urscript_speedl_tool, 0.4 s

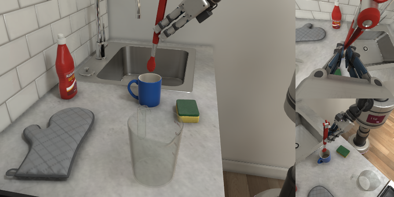R 51 198 771, -66 67 34, 45 -1 89, 11. Camera 459, 1 49 87, 100 -2 0

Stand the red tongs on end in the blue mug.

speedl(in_tool([-0.090, 0.001, 0.069, 0.00, 0.00, 0.00]), a=5)
rq_move(254)
